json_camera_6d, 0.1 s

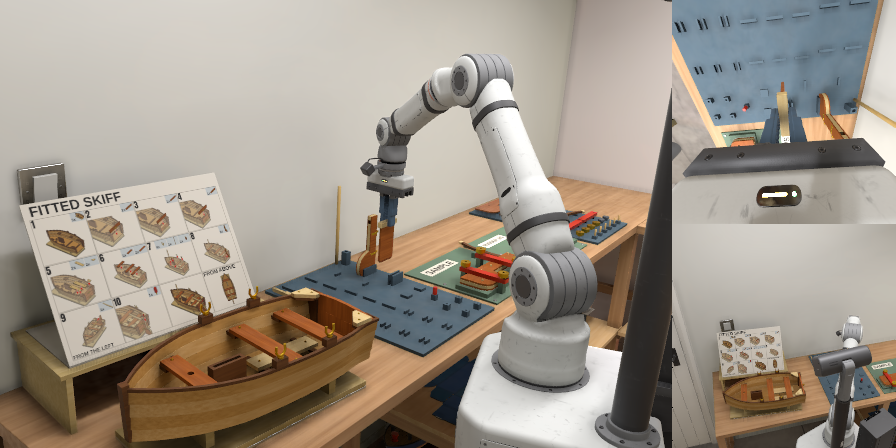R 129 -9 1660, -4 95 31, -76 -23 61, 12. Camera 698, 4 -95 -30
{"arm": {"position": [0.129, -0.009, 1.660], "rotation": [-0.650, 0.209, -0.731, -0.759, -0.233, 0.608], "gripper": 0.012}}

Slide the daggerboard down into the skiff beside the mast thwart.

{"arm": {"position": [0.104, -0.013, 1.610], "rotation": [-0.657, 0.200, -0.727, -0.753, -0.229, 0.617], "gripper": 0.000}}
